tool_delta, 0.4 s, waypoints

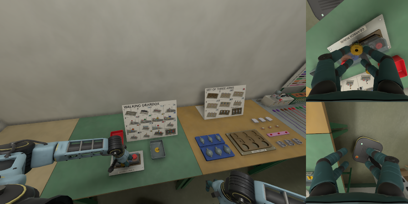R 291 652 70, 0 100 -1, 13 0 -99, 41, tips 19 -29 131, 19 28 131, -19 28 131, -19 -29 131. L -176 686 239, 1 100 5, -93 0 37, 27, tips 18 21 131, 19 -22 131, -19 -17 131, -19 17 131. Base. Camera 780, 0 66 76, 100 0 0

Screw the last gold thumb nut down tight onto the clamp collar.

R500500500500500500501i500500500m500500500r500500500 L501495500502500532479t500471485i500544475m500536478r500465478 B500500500
